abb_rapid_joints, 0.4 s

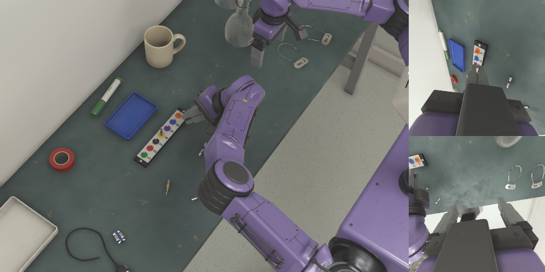R joints 87 50 110 95 38 137 172, 525 -250 195, 0 0 -100, 0 -100 0, 94. L joints 101 -3 63 74 -89 -86 22, 613 -37 64, 62 21 -76, -78 6 -62, 6. Torso joints 689. Camera 67 748 1546, 28 -44 -86, -82 -57 3
T_ROB_R: MoveAbsJ [86.7,50.4,109.9,95.2,37.6,137.2,172.4], vmax, fine, tool0;
T_ROB_R: g_MoveTo 94.0;
T_ROB_L: MoveAbsJ [100.7,-2.9,62.7,74.5,-89.2,-85.7,22.0], vmax, fine, tool0;
T_ROB_L: g_MoveTo 5.7;
Set_torso [689.5];

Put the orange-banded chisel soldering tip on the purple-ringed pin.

T_ROB_R: MoveAbsJ [86.8,50.4,109.8,95.2,37.6,137.2,172.4], vmax, fine, tool0;
T_ROB_L: MoveAbsJ [101.4,2.1,63.6,77.3,-90.0,-80.5,49.6], vmax, fine, tool0;
T_ROB_L: g_MoveTo 0.0;
